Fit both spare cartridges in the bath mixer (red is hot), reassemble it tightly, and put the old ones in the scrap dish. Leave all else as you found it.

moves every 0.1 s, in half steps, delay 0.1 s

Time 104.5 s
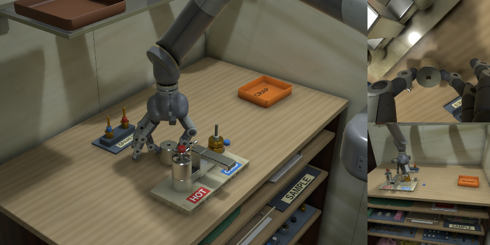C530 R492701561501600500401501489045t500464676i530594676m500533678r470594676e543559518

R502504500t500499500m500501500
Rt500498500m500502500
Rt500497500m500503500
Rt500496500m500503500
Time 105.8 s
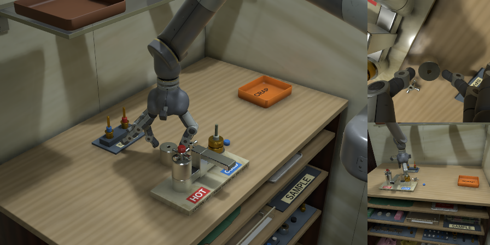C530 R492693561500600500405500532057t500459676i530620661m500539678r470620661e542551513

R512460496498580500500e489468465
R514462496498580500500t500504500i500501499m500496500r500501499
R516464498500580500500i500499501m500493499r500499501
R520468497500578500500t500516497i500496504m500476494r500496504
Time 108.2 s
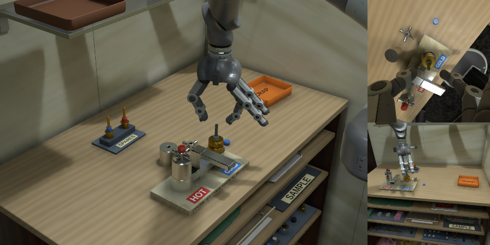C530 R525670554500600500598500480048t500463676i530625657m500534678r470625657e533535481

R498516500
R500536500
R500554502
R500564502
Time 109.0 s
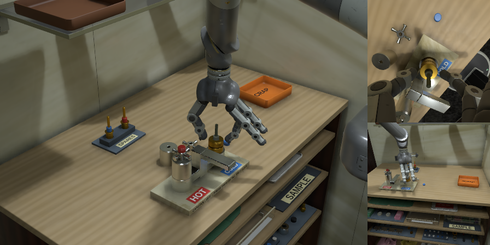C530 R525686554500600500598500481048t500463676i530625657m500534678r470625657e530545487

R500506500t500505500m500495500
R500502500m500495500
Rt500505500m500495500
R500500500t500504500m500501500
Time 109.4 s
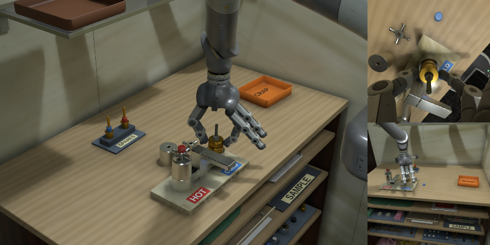C530 R525688555500600500598500481040t500467676i530625657m500530678r470625657e529547488

Rt500505499i500499501m500490498r500499501
Rt500518494i500495504m500470489r500495504
R502500500500492500500t500530488i500493506m500453477r500493506
R500500500500456500500t500534484i500493506m500449471r500493506
R500500500500418500500t500535484i500492506r500492506
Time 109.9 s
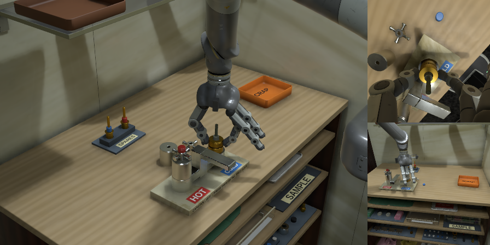C530 R525689554500600500599500488034t500470675i530620661m500527678r470620661e529547488

R500498500500400500500t500534485i500492506m500450473r500492506
R500498500500396500500t500532487i500492506m500453476r500492506
R500498500500396500500t500526490i500492505m500460481r500492505
R500498500500396500500t500521493i500492505m500467487r500492505
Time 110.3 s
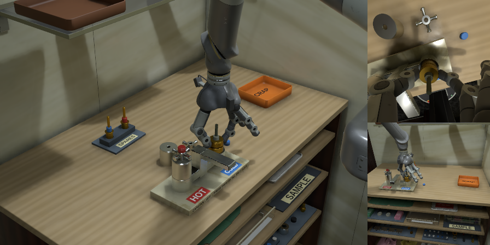C530 R525689555500600500581500559033t500471675i530611668m500527678r470611668e535541495

R500498500500396500500t500517495m500473490
R500498500498396500500t500515496i500494503m500476492r500494503
R500500500498396500500t500513497m500479493
R500500500500396500500t500512497i500495502m500481494r500495502
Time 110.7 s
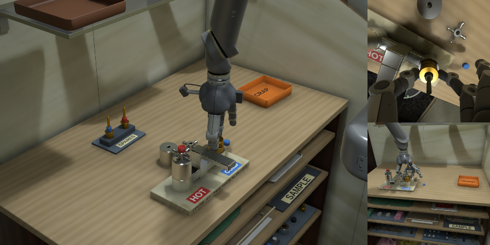C530 R525689555500600500514500599034t500470675i530602673m500528678r470602673e542537503

R500500498500396500500t500511497i500495502m500483495r500495502
R500500498498398500500t500510497i500495502m500485495r500495502
R500500500498396500500t500509498m500486496
R500500500500396500500t500508498m500487496
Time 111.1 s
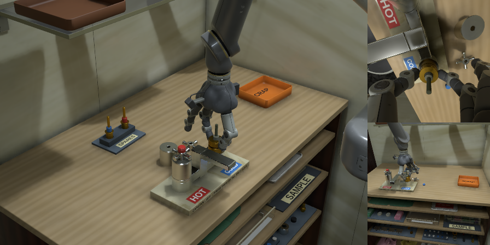C530 R525688555500600500431500572035t500469676i530596676m500528678r470596676e552534513

R500500498500398500500
R500500498500398500500t500506498m500490497
R500500498500398500500t500502499m500497499
R500500498500412500500t500499500m500501500
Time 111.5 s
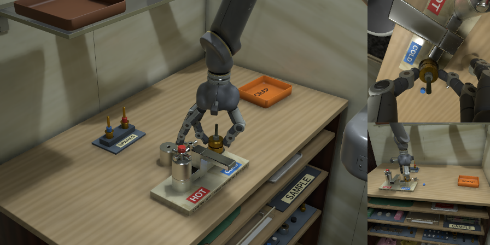C530 R525688555500600500401500512036t500469676i530595676m500528678r470595676e557533517

R500500498500484500500t500498500m500502500
R500500500498564500500t500497500m500503500
R500500500500600500500t500496500m500503500
R500500502500606500500t500498500i500509496m500503500r500509496e461502465
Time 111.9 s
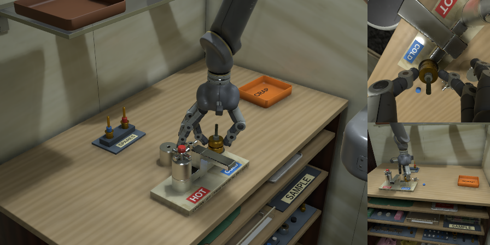C530 R525688555499600500402500518041t500466676i530595676m500531678r470595676e559533519

R500500500500604500500t500499500i500517491r500517491
R500500500500602500500i500517490r500517490
R502500500500604500500i500516489r500516489
R502500500500604500500i500514490r500514490
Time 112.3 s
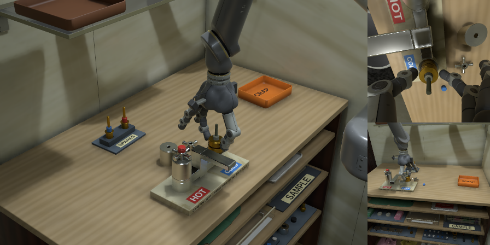C530 R525688555500600500444500583045t500465676i530611667m500533678r470611667e551534512

R500500500500602500500i500510492r500510492
R498500500500602500500i500506495r500506495
R500500500500604500500
R502500498500602500500
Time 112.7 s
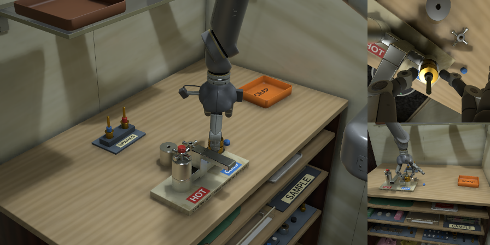C530 R525688555500600500520500598045t500465676i530623658m500533678r470623658e544536504

R500500500500602500500i500501499r500501499
R500500500500602500500
R500500500500604500500
R500500500500604500500t500504500m500495500
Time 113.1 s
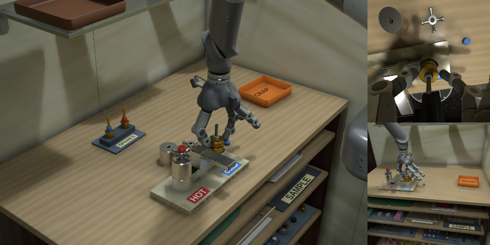C530 R525688555500600500589500545045t500465676i530625657m500533678r470625657e535541494

R500500500500602500500t500505500m500494500
R500500500502594500500
R500500500502558498500t500508498i500498502m500487496r500498502
R500500500500520500500t500517495i500493506m500473490r500493506
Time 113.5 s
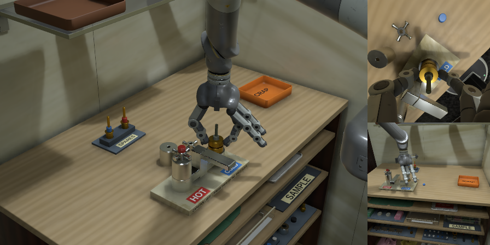C530 R525688554500600500599500484037t500469676i530625657m500529679r470625657e530546488

Rt500521493i500493506m500468487r500493506
Rt500516495i500492506m500474490r500492506
R500500500500492500500t500513496i500492506m500479493r500492506
R500500500500456498500t500511497i500492506m500483495r500492506
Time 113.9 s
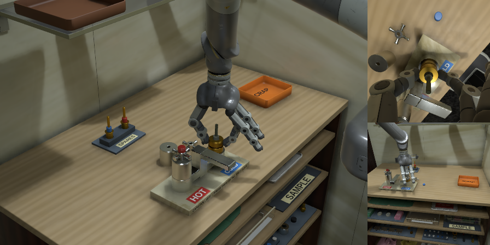C530 R525688554500600500598500481034t500470675i530616664m500527678r470616664e529547487

R500500500500416500500t500509498i500492505m500485496r500492505
R500500500500398500500t500508498i500492505m500486496r500492505
R500500500500396500500t500507498i500492505m500488496r500492505
R500500500500396500500t500507498i500492505m500489497r500492505
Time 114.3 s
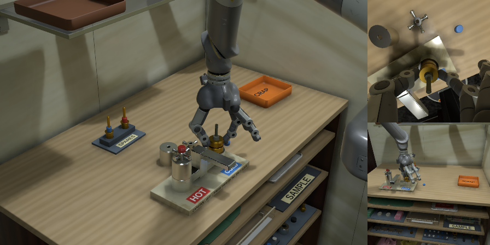C530 R525688554500600500591500542034t500470676i530607670m500528678r470607670e533542493

R500500500500396500500t500506498i500492504m500490497r500492504
R500500500500396500500i500495502r500495502
R500500500500396500500i500497501r500497501
R500500500500396500500t500507498i500496501m500488496r500496501
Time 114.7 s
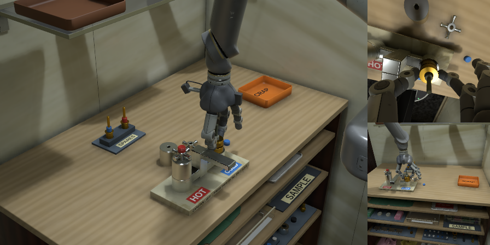C530 R525688555500600501533499594035t500470675i530598675m500528678r470598675e541537501

R500500500498396500500t500508498m500486496
R500500500498396500500t500509498i500498501m500485496r500498501
R500500500500398500500m500484495
R500500498500398500500
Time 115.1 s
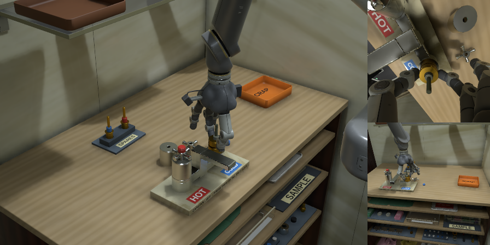C530 R525688555500600500455500590034t500470675i530595676m500528678r470595676e549534509

R500500498500396500500m500485496
R500500498500396500500
R500500498500398500500t500506498m500490497
R500500498500398498500t500502499m500496499
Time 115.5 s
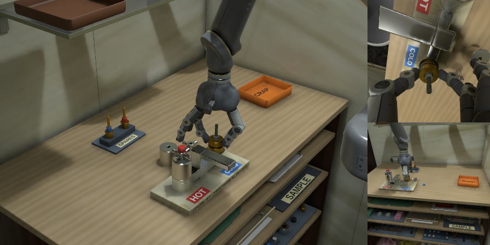C530 R525688555499600500402499521035t500470675i530595676m500528678r470595676e557533518

R500500498500412498500t500499500m500501500
R500500498500484500500t500498500m500502500
R500500500500564500500t500497500m500503500e479500481
R500500500500600500500t500497500m500503500
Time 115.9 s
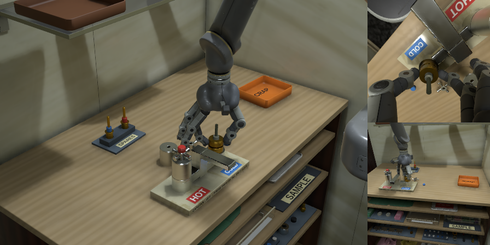C530 R525688554500600500400500498039t500468676i530595676m500530678r470595676e560533520

R500500500500606500500t500497500m500503500
R502500500500604500500i500507497r500507497
R500500500500604500500i500517491r500517491
R500500500500604500500i500517490r500517490
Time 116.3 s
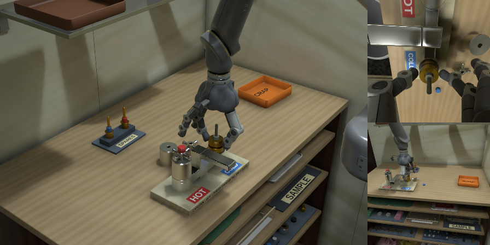C530 R525688554500600500437500577045t500465676i530602673m500533678r470602673e551534512

R500500500500602500500i500516489r500516489e465508465
R500500500500602500500i500514489r500514489
R500500500500604500500i500511491r500511491
R500500500502602500500
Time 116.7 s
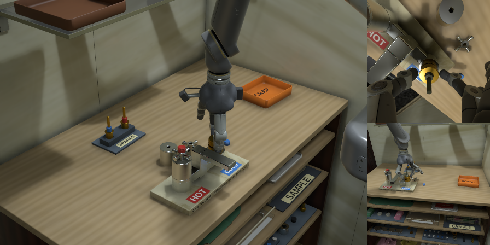C530 R525688555500600500501500600045t500465676i530619661m500533678r470619661e546536506

R500500500502602500500i500504497r500504497
R500500500500602500500
R500500500500602500500
R500500500500604500500
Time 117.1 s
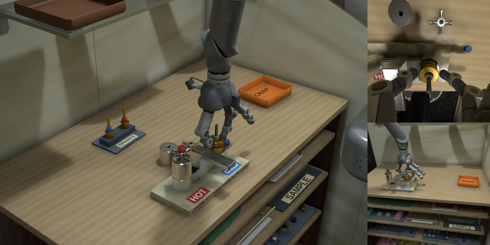C530 R525688555500600500572500570045t500465676i530625657m500533678r470625657e538539498

R500500500502604500500t500504500m500495500
R500500500502602500500
R500500500500596500500t500504500m500495500
R500500500500558500500t500503500m500495499
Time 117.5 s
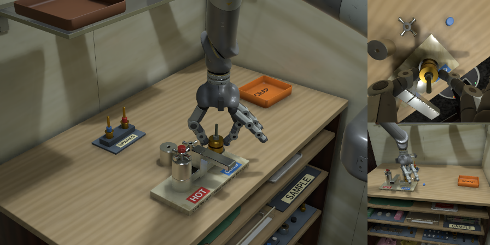C530 R525688555500600500600500498039t500468676i530625657m500530678r470625657e531545490

R500500500500518500500t500510497i500495505m500482494r500495505
R500500500500502500500t500518494i500493506m500471489r500493506
Rt500518494i500493506m500471489r500493506
R500498500500492500500t500517495i500492506m500474491r500492506
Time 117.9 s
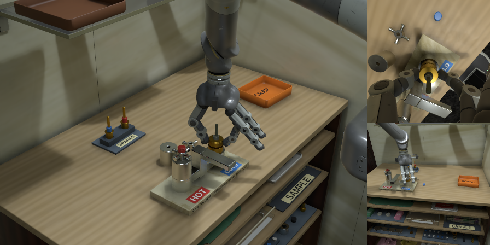C530 R525688555500600500598500480034t500470675i530619662m500527678r470619662e529547487

R500498500500454500500t500516495i500492506m500475491r500492506
R500498500500416500500t500515496i500492506m500476492r500492506
R500498500500398500500t500514496i500492505m500477492r500492505
R500498500500396500500i500492505m500478493r500492505
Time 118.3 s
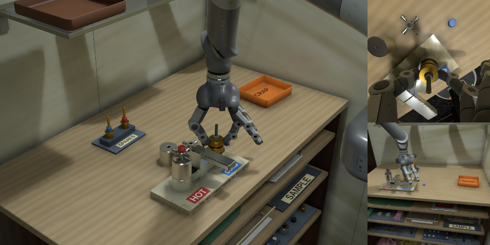C530 R525688555500600500597500523035t500470675i530611668m500528678r470611668e532544490

R500500500500396500500t500513496i500493504m500479493r500493504
R500500500500396500500t500512497i500493504m500480494r500493504
R500498500500396500500m500481494
R500500500500396500500t500511497i500496502r500496502
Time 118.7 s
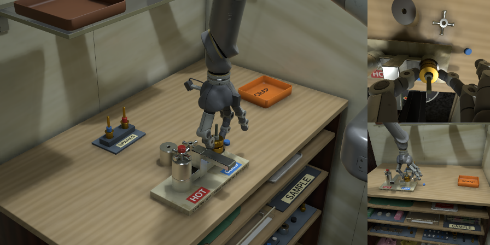C530 R525688555500600501551499586035t500470675i530602673m500528678r470602673e539538499

R500500500498396500500i500497501m500482494r500497501
R500498500498396500500t500510497i500497501r500497501
R500500500500398500500i500497501r500497501
R500500500500398500500i500497501m500483495r500497501
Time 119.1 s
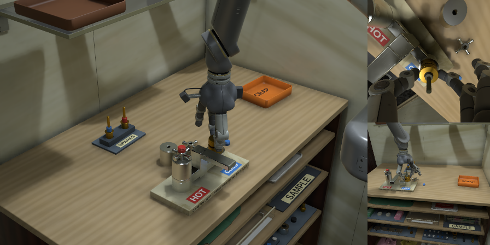C530 R525688555500600500465500594035t500470675i530597675m500528678r470597675e548534509

R500498498500396500500
R500500498500396500500
R500500498500396500500
R500500498500396498500t500508498m500487496e526500525
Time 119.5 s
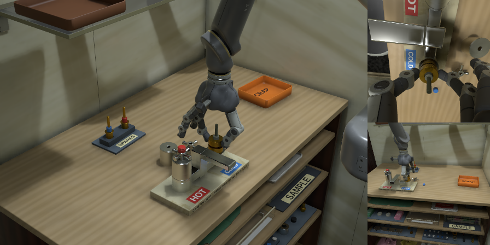C530 R525688555500600500413499549035t500470675i530595676m500528678r470595676e554533514

R500500500498398498500t500503499m500495499
R500500500498412500500t500499500m500501500
R502500498500484500500t500498500m500502500
R502500498500564500500t500497500m500503500
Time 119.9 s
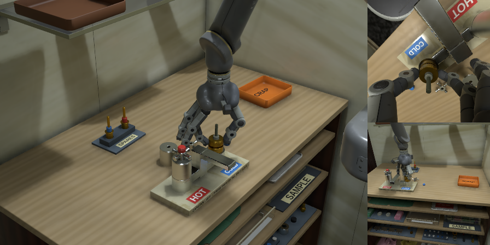C530 R525688555500600500401500485038t500468675i530595676m500529678r470595676e560533520

R498500498500600500500t500497500m500503500
R500500502500606500500t500498500m500502500
R502500502500606500500i500514493m500502500r500514493e463502467
R500500500500604500500t500499500i500520489r500520489
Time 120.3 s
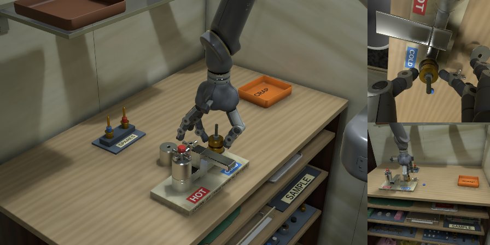C530 R525688555500600500416500555043t500466675i530595676m500532678r470595676e555533515

R498500498500602500500i500522486r500522486
R500500500500602500500i500515489r500515489
R502500500500604500500i500511492r500511492
R500500500500604500500
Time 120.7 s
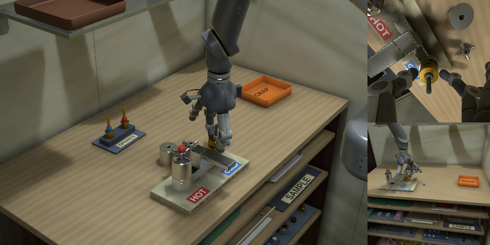C530 R525688555500600500491500600045t500465675i530620660m500533678r470620660e546535506

R500500500500602500500i500504497r500504497
R500500500500602500500
R500500500500602500500i500501499r500501499
R500500500502604500500
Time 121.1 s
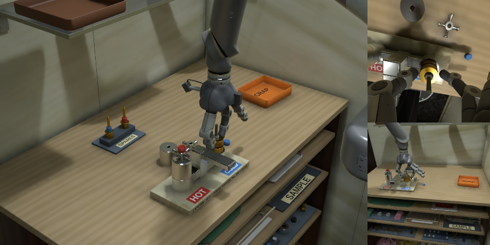C530 R525688555500600500557500582045t500465675i530625657m500533678r470625657e540538501

R500500498502604500500
R500500500500602500500t500503501m500495500
R500500500500602500500t500504501
R500500500500596500500t500504500m500495500
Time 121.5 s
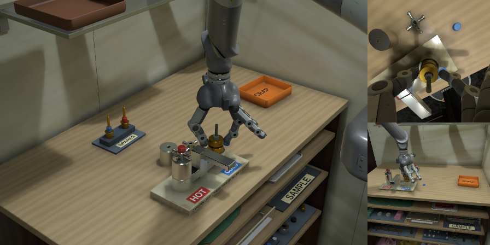C530 R525688555500600500600500507040t500467676i530622659m500530678r470622659e531544490

R500500500500560500500t500504499i500502498m500494499r500502498
Rt500509497i500499501m500485495r500499501
Rt500514496i500495504m500478493r500495504
Rt500512496i500492506m500480493r500492506
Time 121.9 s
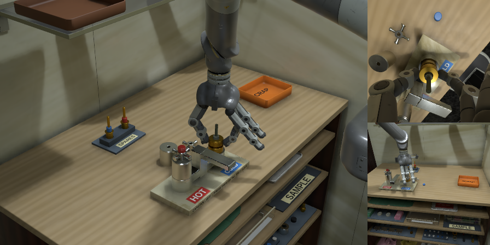C530 R525688555500600500598500480035t500469675i530621661m500528678r470621661e529547487

R500498500500492500500t500512497i500491507r500491507
R500498500500456500500t500511497i500492506m500481494r500492506
R500498500500416500500i500492505m500482494r500492505
R500498500500398500500t500510497i500496503m500483495r500496502e525478531
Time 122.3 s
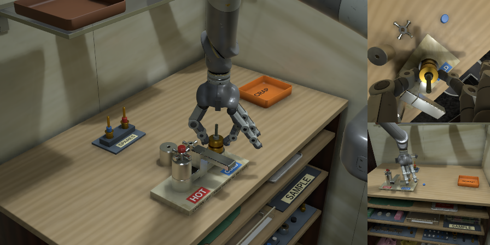C530 R525688555500600500600500504034t500470675i530611668m500528678r470611668e530545489

R500498500500396500500i500496502r500497502
R500498500500396500500i500496502m500484495r500494503
R500498500500396500500t500509497i500498501
R500498500500396500500t500509498i500496502r500496502
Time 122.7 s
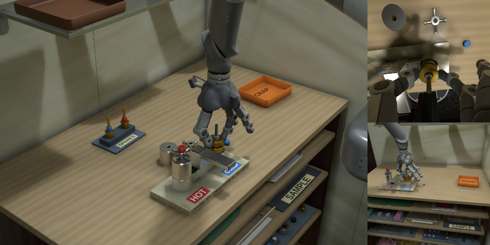C530 R525688555500600500567500574035t500470675i530604672m500528678r470604672e536540496

R500498500500396500500i500495502r500496502
R500498500500396500500m500485496r500495502
R500498500500396500500i500495502r500496502
R500500500500398500500t500508498i500495502m500486496r500496501
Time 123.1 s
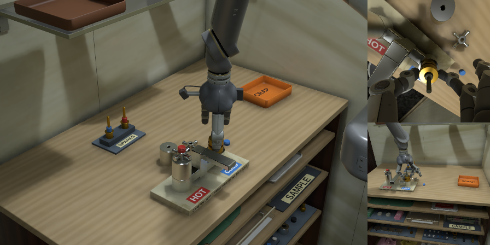C530 R525688555500600501493499600035t500470676i530599674m500528678r470598675e544536504

R500500500500398500500t500507498r500497501
R500498500498398500500m500488496
R500500498498396498500t500506499
R500500498500396500500m500489497
